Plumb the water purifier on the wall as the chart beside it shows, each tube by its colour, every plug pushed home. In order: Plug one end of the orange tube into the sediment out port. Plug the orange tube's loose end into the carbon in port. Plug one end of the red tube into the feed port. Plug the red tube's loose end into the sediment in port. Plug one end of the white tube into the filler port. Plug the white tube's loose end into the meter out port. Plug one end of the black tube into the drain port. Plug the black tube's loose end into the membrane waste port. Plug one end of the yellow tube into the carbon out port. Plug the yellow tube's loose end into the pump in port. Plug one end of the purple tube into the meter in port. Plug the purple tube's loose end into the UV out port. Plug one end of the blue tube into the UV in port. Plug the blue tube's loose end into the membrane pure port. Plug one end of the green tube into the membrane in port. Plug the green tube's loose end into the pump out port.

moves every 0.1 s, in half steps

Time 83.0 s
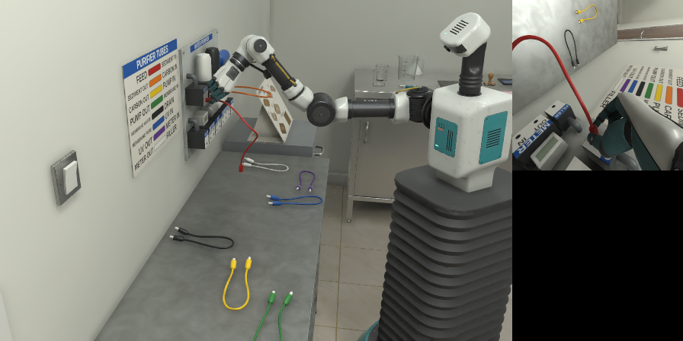C524 R463624674433568530484526405004t516532624i516558624m507545563r490543556l478542551e556631671

R500496500t500497499i500503500
Rt500495499i500504500
R502492499t499492500i499508501m500499505r500498504l501498502
R514470493500498500500t499494501i499510501m500499504r500499503l500499503
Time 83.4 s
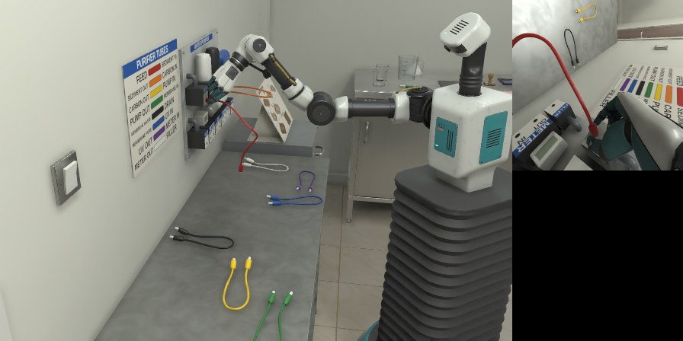C524 R462623674433568530484526405014t516526623i516565624m507544565r490542558l478541552e556630671

R527442490500500502500t499497501i499505501m499498508r500498506l500498505
R537420493495508503500m499500506r500500504l500500504
R543420501491520502500m500500506r500500504
R546458516484536506500m500500502r500500502l501500502
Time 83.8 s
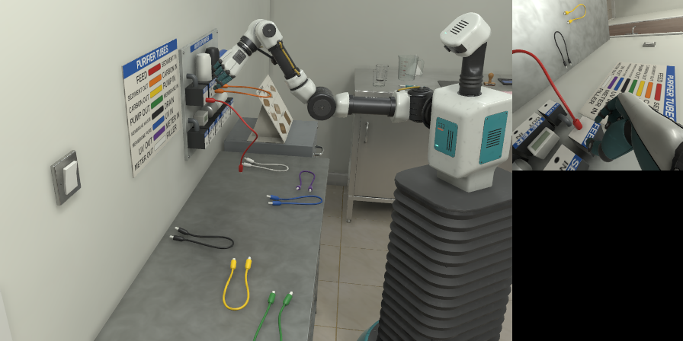C524 R470609674435568532475521405017t515524624i515569625m506543573r490541563l478540557e556625669

R545500526479548509500m500500502r500500502l500500502
R549528525474550512500r500500502
R558528515471548515500l500500501
R568530501471542515500r500499501
